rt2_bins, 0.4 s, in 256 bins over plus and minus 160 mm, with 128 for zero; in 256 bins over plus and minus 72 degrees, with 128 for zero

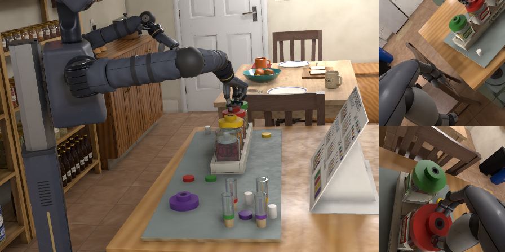R 607 -21 167, 0 0 -100, 77 63 0, 35, tips 11 21 124, 25 71 126, 7 71 125, -10 43 56, -22 41 51. L 462 412 285, 1 0 -100, -76 64 -1, 56, tips 16 -11 124, 23 -82 126, 6 -82 125, -10 -40 66, -21 -39 59. Base. Camera 28 -1897 669, 20 94 -28, 97 -23 -8

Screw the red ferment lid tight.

0 128 128 129 128 128 128 168 116 99 138 130 143 133 129 142 133 128 128 128 128 128 128 128 128 128 128 128 128 107 128 128 128 128 128 128 128 128 128 128 128 128 128 128 128 128 128 128
